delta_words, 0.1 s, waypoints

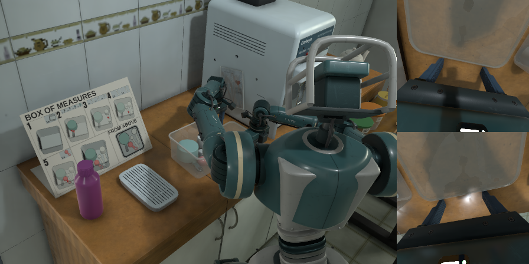R 280 943 1163, -2 100 2, 72 0 70, 86. L 127 940 1328, 3 100 -2, -73 1 -69, 86. Base. Camera 956, 4 59 80, 100 -6 0

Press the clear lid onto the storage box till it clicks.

R left 2 down 4 away 3 tipaway 0 L right 2 down 4 near 2 tipaway 0 close 1 B500500500
